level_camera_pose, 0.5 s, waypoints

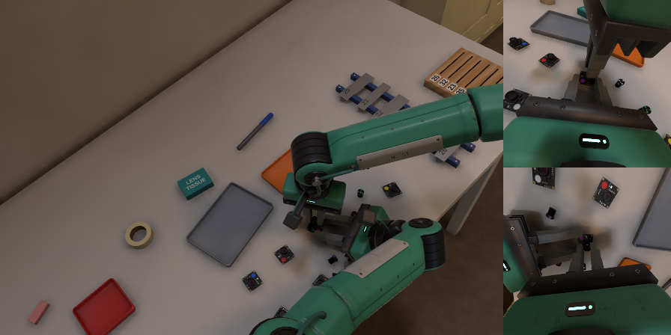R 18 833 429, -1 100 -1, -95 0 30, 13. L 37 854 415, -78 46 43, 49 0 87, 31. Camera 870, -11 82 56, 99 13 0
R505708357499600499405500530013 L509713354422546543549500587031

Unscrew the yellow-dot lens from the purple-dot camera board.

R505708357499600498483501599020 L509713354422546543549500587021
